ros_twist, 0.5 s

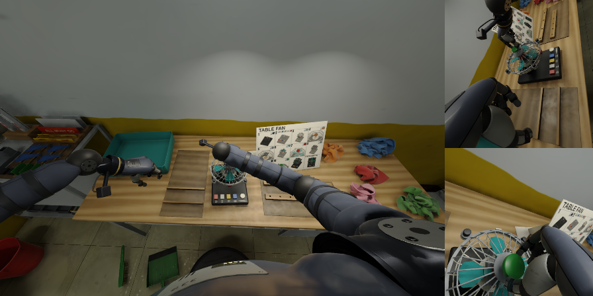R 541 -143 201, 0 0 -100, 75 -67 0, 25, tips 15 17 124, 15 71 125, 6 43 68, -10 41 61, -21 40 55. L 450 199 291, 0 0 -100, -36 93 0, 26, tips 15 -19 125, 15 -75 125, 6 -43 74, -10 -40 66, -22 -39 59. Camera 124 -17 822, 62 -13 -77, -21 -98 0

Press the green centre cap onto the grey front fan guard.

right_twist: {linear: {x: 0.005, y: -0.005, z: -0.015}, angular: {x: -0.07, y: 0.00, z: 0.00}}
right_gripper: {position: 0.008}
right_thumb: {thumb_x: 0.002, thumb_y: 0.022, thumb_z: -0.004}
right_index: {index_x: 0.003, index_y: -0.024, index_z: -0.005}
right_middle: {middle_x: 0.000, middle_y: -0.001, middle_z: -0.006}
right_ring: {ring_x: 0.000, ring_y: 0.001, ring_z: -0.007}
right_little: {little_x: -0.001, little_y: 0.002, little_z: -0.003}
left_twist: {linear: {x: 0.000, y: 0.000, z: 0.000}, angular: {x: 0.00, y: 0.00, z: 0.00}}
left_gripper: {position: 0.026}
left_thumb: {thumb_x: 0.000, thumb_y: 0.000, thumb_z: 0.000}
left_index: {index_x: 0.000, index_y: 0.000, index_z: 0.000}
left_middle: {middle_x: 0.000, middle_y: 0.000, middle_z: 0.000}
left_ring: {ring_x: 0.000, ring_y: 0.000, ring_z: 0.000}
left_little: {little_x: 0.000, little_y: 0.000, little_z: 0.000}
